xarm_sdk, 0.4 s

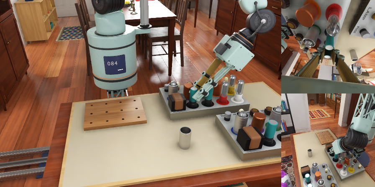R 665 302 112, -1 -61 -79, 100 -1 -1, 27. Base. Camera 1453 -40 617, -85 12 -52, 16 99 -3
arm.set_servo_cartesian([664.6, 302.0, 112.2, -179.6, 37.5, 89.5])
arm.set_gripper_position(131)
base.move(0.0, 0.0, 0.0)

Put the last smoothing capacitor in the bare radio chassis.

arm.set_servo_cartesian([664.6, 302.2, 114.3, -179.4, 36.5, 89.7])
arm.set_gripper_position(87)
